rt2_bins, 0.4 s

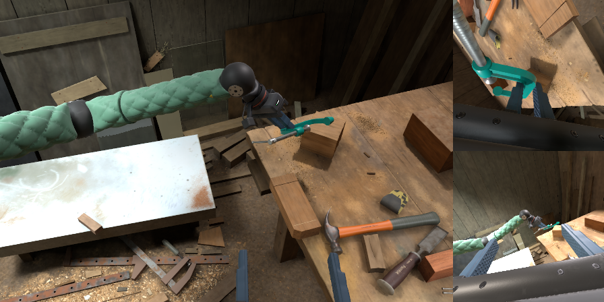R 691 -174 1176, 33 94 -7, 94 -33 -4, 110. L 950 332 872, 62 -26 -74, -40 71 -58, 18. Camera 531 -392 1688, 21 63 -75, 95 -32 0

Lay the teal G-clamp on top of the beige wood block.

0 128 128 128 128 128 128 0 178 150 126 183 120 114 255
